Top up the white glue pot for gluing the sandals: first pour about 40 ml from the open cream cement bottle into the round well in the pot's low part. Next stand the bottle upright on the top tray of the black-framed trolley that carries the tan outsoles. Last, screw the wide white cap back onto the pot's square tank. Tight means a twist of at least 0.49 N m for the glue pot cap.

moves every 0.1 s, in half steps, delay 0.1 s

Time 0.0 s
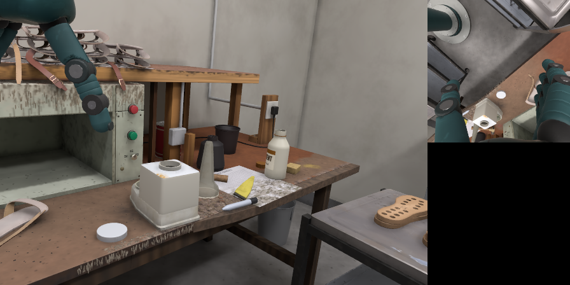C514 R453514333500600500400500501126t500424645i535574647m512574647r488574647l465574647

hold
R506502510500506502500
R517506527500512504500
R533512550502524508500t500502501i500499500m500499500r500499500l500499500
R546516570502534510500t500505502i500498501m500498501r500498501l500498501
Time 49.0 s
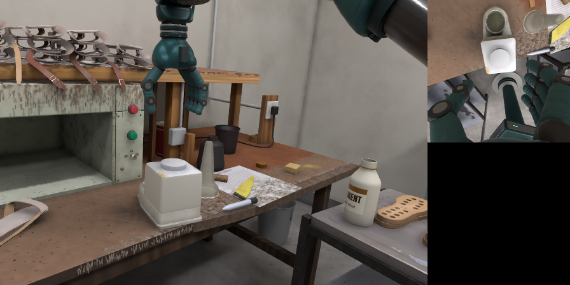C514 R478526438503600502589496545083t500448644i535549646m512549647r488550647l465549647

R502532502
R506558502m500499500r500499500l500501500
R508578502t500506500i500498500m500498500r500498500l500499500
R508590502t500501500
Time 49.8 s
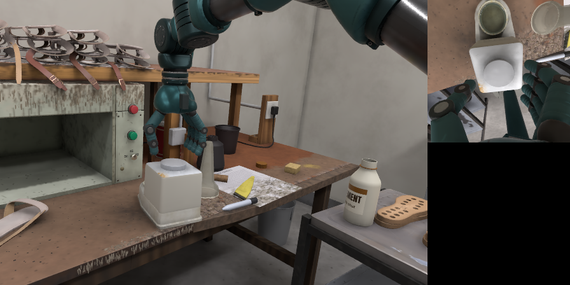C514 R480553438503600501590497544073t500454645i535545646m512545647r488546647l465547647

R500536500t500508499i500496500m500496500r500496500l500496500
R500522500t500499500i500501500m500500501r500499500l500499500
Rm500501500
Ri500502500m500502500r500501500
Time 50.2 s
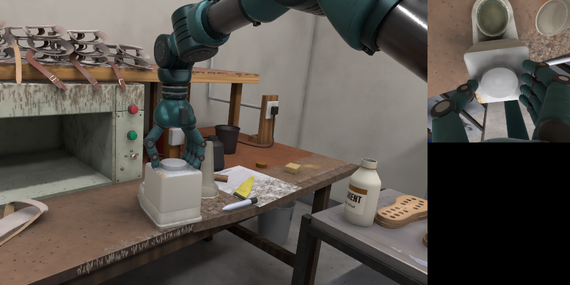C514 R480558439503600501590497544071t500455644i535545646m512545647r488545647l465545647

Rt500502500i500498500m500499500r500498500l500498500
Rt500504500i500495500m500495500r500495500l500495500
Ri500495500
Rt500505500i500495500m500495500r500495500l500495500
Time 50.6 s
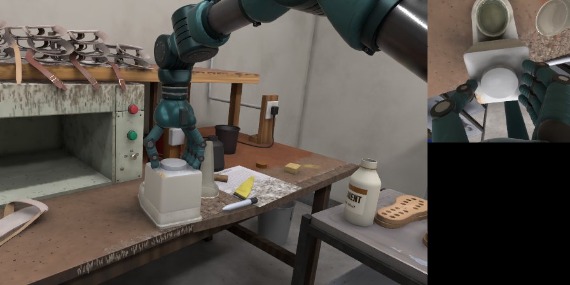C514 R480558439503600501590497544067t500456645i535542646m512542647r488541647l465542647

Ri500495500m500495500r500495500l500495500
Rt500505500i500495500m500495500r500495500l500495500
Rt500505500i500495500m500495500r500495500l500495500
Rt500505500i500495500m500495500r500501500l500495500
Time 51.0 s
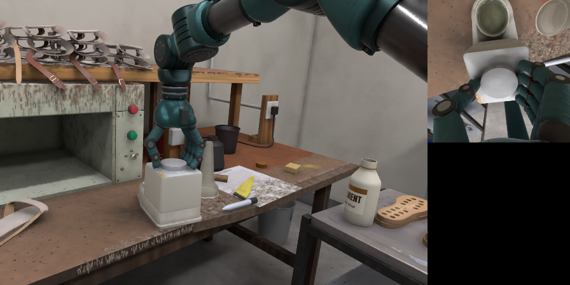C514 R480558439503600501590497544059t500460645i535536646m512537647r488537647l465536647

Rt500500499i500495500m500499500r500501500l500495500
Rt500499500i500495500l500495500
Ri500495500l500495500
Ri500495500l500494500
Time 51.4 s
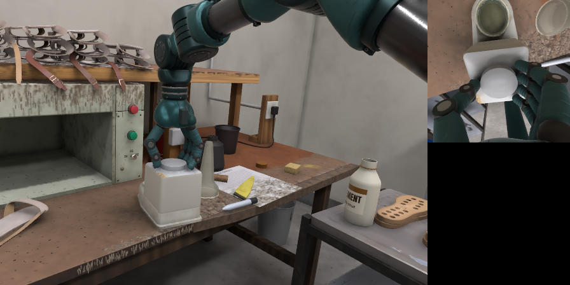C514 R480558439503600501590497544060t500460644i535531647m512537647r488538647l465531647

Ri500495500l500494500
Ri500495500l500494500
Ri500495500l500494500
Ri500495500l500494500
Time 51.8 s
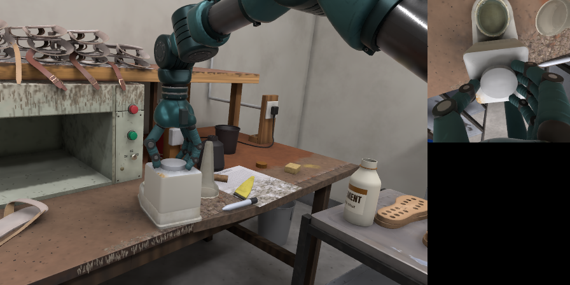C514 R480558439503600501590497544060t500459645i535525646m512537647r488538647l465524647

Ri500495500l500494500
Ri500495500l500494500
Ri500495500l500494500
Ri500495500l500494500
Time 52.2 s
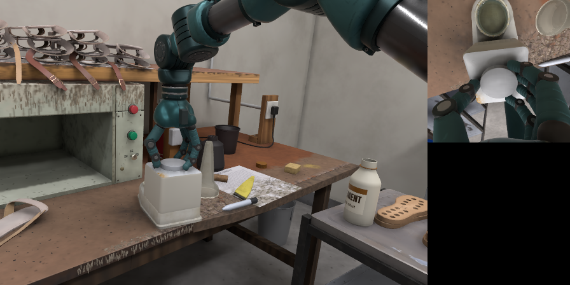C514 R480558439503600501590497544060t500459645i535519646m512537647r488538647l465518647

Ri500495500l500494500
Ri500495500l500493499
Ri500495500l500493499
Ri500500499l500492499
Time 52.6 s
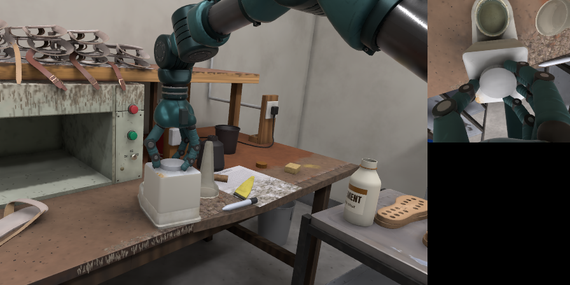C514 R480558439503600501590497544061t500458645i535515647m512537647r488538647l465513647

Ri500501500
Rt500500499l500492499
Rt500505500i500498500m500498500r500498500l500495498
Rt500518497i500493498m500493499r500493499l500491496
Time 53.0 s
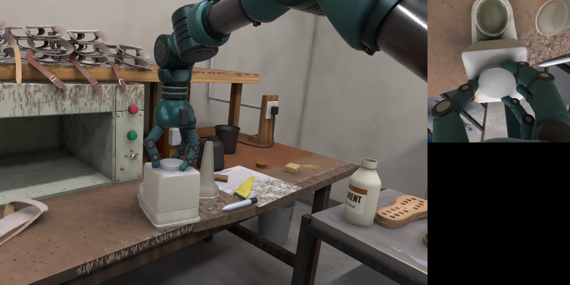C514 R480558439503600501590497544062t500457644i535515647m512536647r488538647l465510648

Rt500530493i500489496m500488498r500488498l500488494
Rt500533491i500488495m500488497r500489498l500486493
Rt500532491i500486495m500487497r500489498l500484493
Rm500486497r500488498
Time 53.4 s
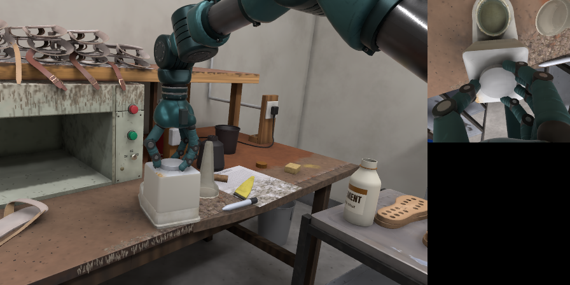C514 R480558439503600502590497544055t500461644i535513646m512534646r488534646l465509647

hold
hold
hold
hold
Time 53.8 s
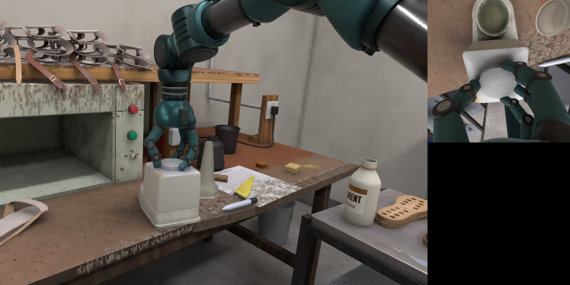C514 R480558439503600502590497544054t500461644i535512646m512534646r488534646l465509647

hold
hold
R500500500
R500506500
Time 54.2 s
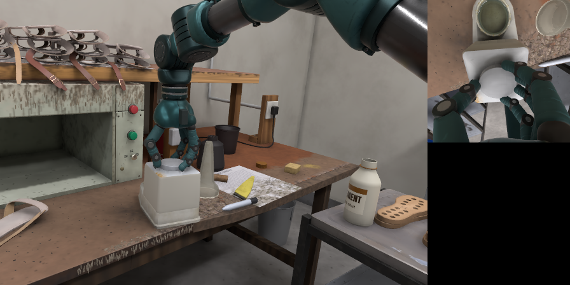C514 R480558439503600502590497544054t500461644i535512646m512534646r488534646l465509647

R500514500
R500522500
R502530500
R502538500500502498500
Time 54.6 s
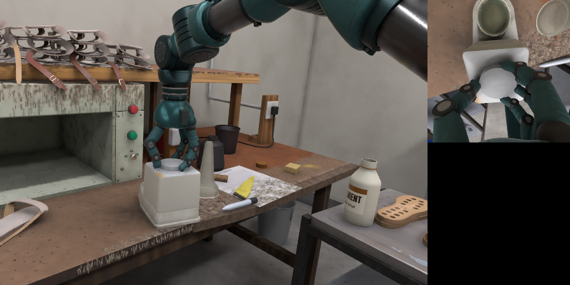C514 R480558439502600502590498544054t500461644i535512646m512534646r488533646l465509647

R500542500500504498500
R500544500500510498500
R500546500500516496500
R500546500502520496500
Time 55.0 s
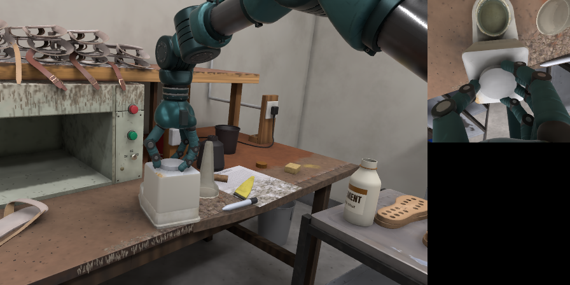C514 R480559439502600501591498540054t500460643i535511646m512533646r488533646l465509646

R502546500502522496500
R502546500502522496500
R502546500502522496500
R502546498502520496500
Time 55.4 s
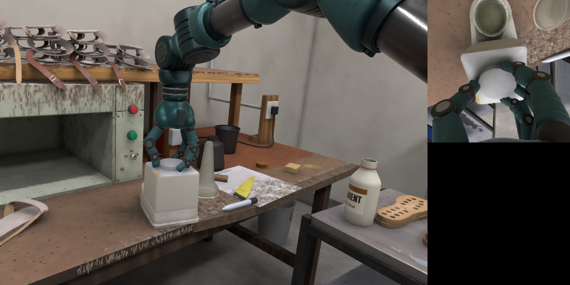C514 R480559439501600501595498531055t500460643i535510645m512533646r488533646l465509646

R504546498502516496500
hold
hold
hold
